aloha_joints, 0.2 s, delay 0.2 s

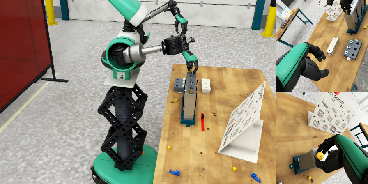R joints 107 3 -102 97 77 -104 132, 420 54 222, 1 -2 -100, 75 -66 2, 22, tips 16 28 124, 25 64 126, 6 65 125, -10 43 56, -22 42 51. L joints 123 109 -88 115 111 -89 -24, 317 428 356, -1 -1 -100, -81 58 0, 29, tips 15 -25 125, 24 -68 125, 7 -69 125, -10 -40 66, -22 -39 60. Torso joints 346. Base. Camera 375 -1695 1012, -15 86 -49, 98 18 0
[2.140, 1.899, -1.538, 2.003, 1.945, -1.551, -0.411, 0.30, 0.015, -0.025, 0.125, 0.024, -0.068, 0.125, 0.007, -0.069, 0.125, -0.010, -0.040, 0.066, -0.022, -0.039, 0.060, 1.875, 0.047, -1.781, 1.686, 1.335, -1.815, 2.295, 0.23, 0.016, 0.028, 0.124, 0.025, 0.064, 0.126, 0.006, 0.065, 0.125, -0.010, 0.043, 0.056, -0.022, 0.042, 0.051, 0.346, 0.000, 0.000, 0.000]

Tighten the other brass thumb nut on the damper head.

[2.140, 1.898, -1.538, 2.002, 1.945, -1.551, -0.412, 0.30, 0.014, -0.024, 0.125, 0.024, -0.069, 0.125, 0.007, -0.069, 0.125, -0.010, -0.040, 0.066, -0.021, -0.039, 0.059, 1.875, 0.047, -1.780, 1.686, 1.337, -1.815, 2.295, 0.31, 0.016, 0.024, 0.124, 0.024, 0.070, 0.125, 0.007, 0.069, 0.125, -0.010, 0.042, 0.060, -0.022, 0.040, 0.055, 0.346, 0.000, 0.000, 0.001]
